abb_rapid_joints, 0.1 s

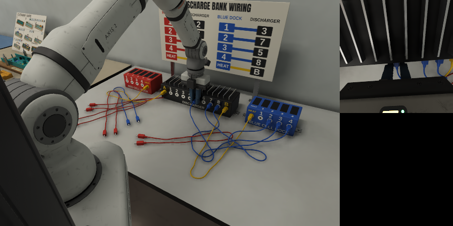R joints 45 56 84 0 40 1, 502 -434 810, 0 0 -100, -71 -70 0, 14. Torso joints 533. Base. Camera -309 -173 1316, 82 -15 -56, -21 -98 -4
MoveAbsJ [44.5,56.3,83.9,0.2,39.9,0.5], vmax, fine, tool0;
g_MoveTo 14.1;
Set_torso [533.0];
Set_base [0.0,0.0,0.0];

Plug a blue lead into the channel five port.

MoveAbsJ [44.5,56.3,83.9,0.2,40.1,0.6], vmax, fine, tool0;
g_MoveTo 25.9;
Set_base [-0.2,0.0,0.0];
